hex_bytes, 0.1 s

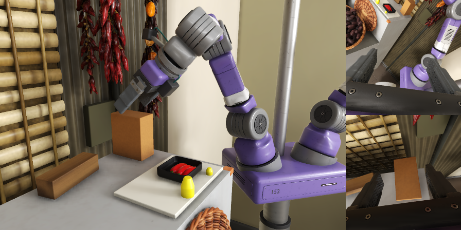R -92 132 623, -64 69 35, 49 2 87, 80. L 548 39 621, -91 42 5, -10 -34 93, 94. Camera 266, 0 25 97, 100 0 0

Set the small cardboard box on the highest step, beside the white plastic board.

7F97F680E7F07DD811262800800800800800800000
